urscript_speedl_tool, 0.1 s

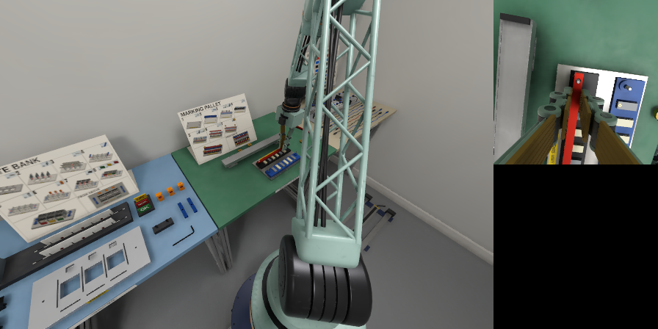R 218 657 801, 0 100 0, 62 0 -78, 13. Camera 717, 0 71 70, 100 0 0

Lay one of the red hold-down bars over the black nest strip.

speedl(in_tool([-0.001, 0.000, 0.007, 0.00, 0.00, 0.00]), a=5)
rq_move(222)
